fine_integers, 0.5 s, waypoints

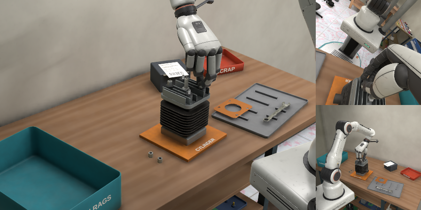R 483 141 204, 0 2 -100, -100 -2 0, 2, tips 22 55 177, 33 77 178, 9 78 178, -14 57 89, -30 56 80. Base. Camera -661 964 904, 75 -44 -49, -49 -87 2
48305,14073,20422,-22341,21887,166,153,2164,5482,17652,3344,7733,17808,888,7797,17773,-1389,5707,8905,-2969,5649,8027,0,0,0

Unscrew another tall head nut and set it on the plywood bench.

48120,14376,20416,-30425,7427,-21,0,2183,6555,17262,3249,7279,17604,889,7346,17570,-1423,5849,8134,-2966,5766,7506,-10,-3,-1
